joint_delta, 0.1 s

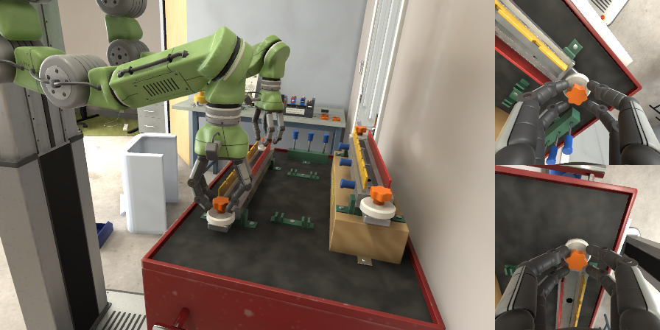R joints 11 -20 87 41 127 138 -66, 486 -281 1036, -1 0 -100, -100 -2 1, 25, tips 18 -21 147, 18 21 147, -18 21 146, -18 -21 147. L joints -6 3 56 54 117 151 68, 546 145 1037, 0 0 -100, -57 82 0, 26, tips 18 21 147, 18 -21 146, -18 -21 147, -18 21 147. Torso joints 834. Base. Camera 583 -791 1315, -9 92 -37, 99 12 5

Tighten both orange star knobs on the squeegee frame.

R503495505496512489236501i500500500m500500500r500499500 L500504479521491512776501t500501500i500500500m500500500r500500500 T502 B500500500
